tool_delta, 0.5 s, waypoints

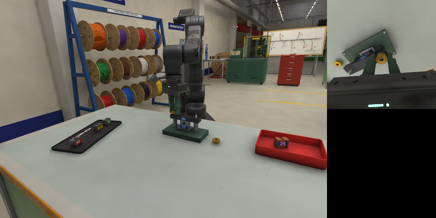R 36 240 721, 0 100 0, -56 0 83, 27. Base. Camera 1257, -1 30 95, 100 5 0

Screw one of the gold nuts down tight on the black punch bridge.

R500500500500500584473 B500500500
